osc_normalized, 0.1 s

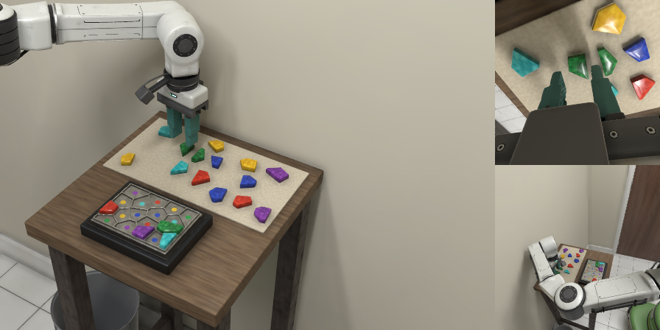R 808 -270 47, 0 0 -100, -54 -84 0, 34. Base. Camera -245 -476 836, 78 5 -63, 10 -99 4

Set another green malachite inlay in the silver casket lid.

[-0.002, 0.002, -0.051, 0.000, 0.000, 0.008, 0.28, 0.000, 0.000, 0.000]
